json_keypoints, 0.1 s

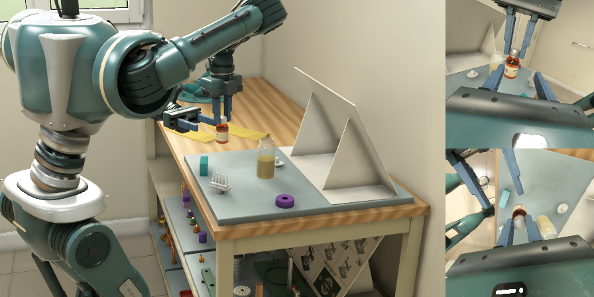R 444 -59 184, 0 -1 -100, 99 -11 1, 25. L 426 -2 154, 0 -100 0, -100 0 1, 62. Base. Camera -643 -1168 692, 65 67 -36, 72 -70 1
{"right": {"points": [443.7, -58.0, 303.5, 421.7, -56.7, 183.4, 466.6, -61.7, 183.7]}, "left": {"points": [426.1, 117.5, 154.1, 385.0, -2.5, 154.8, 467.2, -2.5, 153.9]}, "base": [0.0, 0.0, 0.000]}

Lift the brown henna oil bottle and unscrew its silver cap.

{"right": {"points": [426.2, -59.1, 317.9, 407.5, -58.4, 198.0, 444.5, -62.6, 197.9]}, "left": {"points": [426.1, 117.6, 154.0, 385.1, -2.4, 154.7, 467.3, -2.3, 153.7]}, "base": [0.0, -0.1, 0.000]}
